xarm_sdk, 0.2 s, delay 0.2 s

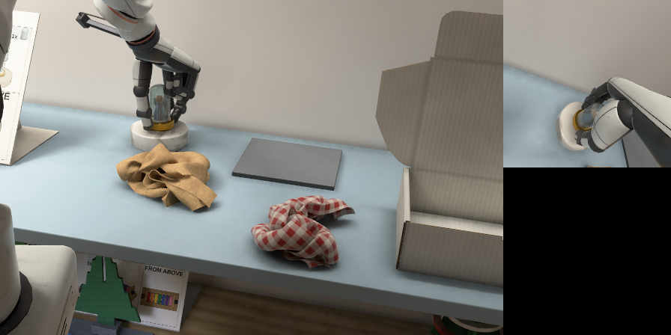R 822 -173 60, 0 1 -100, 81 -59 -1, 52, tips 22 30 176, 34 103 178, 9 103 178, -14 60 80, -31 60 73. Camera -462 -235 531, 91 -10 -41, -8 -99 6
arm.set_servo_cartesian([822.1, -173.3, 60.0, -179.5, -0.7, 54.1])
arm.set_gripper_position(323)
arm.move_thumb(21.6, 30.2, 176.3)
arm.move_index(34.0, 103.1, 178.2)
arm.move_middle(8.8, 103.5, 178.1)
arm.move_ring(-14.4, 60.0, 79.6)
arm.move_little(-31.3, 59.7, 72.6)

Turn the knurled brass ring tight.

arm.set_servo_cartesian([821.0, -173.9, 59.0, -179.5, 0.4, 20.1])
arm.set_gripper_position(230)
arm.move_thumb(21.2, 42.1, 174.3)
arm.move_index(32.9, 95.2, 176.9)
arm.move_middle(8.6, 94.8, 175.9)
arm.move_ring(-14.8, 60.4, 79.1)
arm.move_little(-30.7, 59.7, 72.6)
